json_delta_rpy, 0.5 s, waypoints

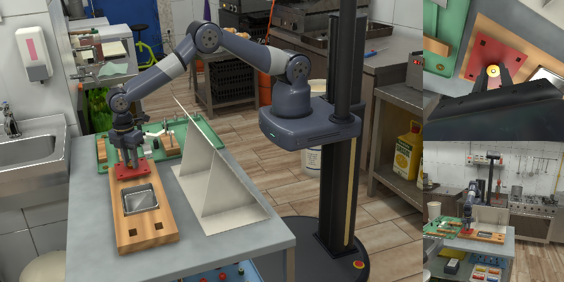R 687 77 930, 0 0 -100, -68 73 0, 27. Base. Camera 713 1295 1556, -22 -87 -43, -95 28 -8

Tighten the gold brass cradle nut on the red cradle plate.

{"arm": {"position": {"x": -1.2, "y": -0.2, "z": 0.2}, "rotation": {"roll": -0.1, "pitch": 0.0, "yaw": -22.9}, "grip": 0.00}, "base": {"forward": 0.0, "left": -0.1, "turn_left": 0.0}}
